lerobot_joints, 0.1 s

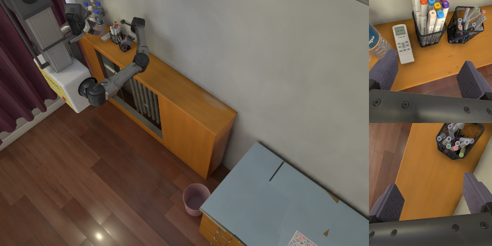R joints 80 -2 -70 55 -84 88 -66, 580 126 1109, -24 41 -88, 85 53 2, 94. L joints 0 58 12 127 -119 68 7, 469 399 1102, 73 -25 -64, -35 -94 -3, 94. Torso joints 407. Base. Camera -347 -1279 2597, 38 35 -85, 69 -73 1
{"right_j1.pos": 80.0, "right_j2.pos": -2.4, "right_j3.pos": -69.9, "right_j4.pos": 55.5, "right_j5.pos": -84.2, "right_j6.pos": 88.4, "right_j7.pos": -66.0, "right_grip.pos": 100, "left_j1.pos": 0.1, "left_j2.pos": 58.3, "left_j3.pos": 12.1, "left_j4.pos": 126.9, "left_j5.pos": -118.6, "left_j6.pos": 67.9, "left_j7.pos": 6.7, "left_grip.pos": 100, "t1.pos": 407.1, "forward.pos": 0.0, "left.pos": 0.0, "turn_left.pos": 0.0}

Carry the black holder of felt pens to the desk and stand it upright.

{"right_j1.pos": 77.9, "right_j2.pos": -2.1, "right_j3.pos": -69.1, "right_j4.pos": 57.6, "right_j5.pos": -85.2, "right_j6.pos": 82.7, "right_j7.pos": -57.6, "right_grip.pos": 100, "left_j1.pos": -0.3, "left_j2.pos": 54.5, "left_j3.pos": 11.1, "left_j4.pos": 126.8, "left_j5.pos": -124.5, "left_j6.pos": 64.9, "left_j7.pos": 8.5, "left_grip.pos": 100, "t1.pos": 407.0, "forward.pos": 0.0, "left.pos": 0.1, "turn_left.pos": 0.0}
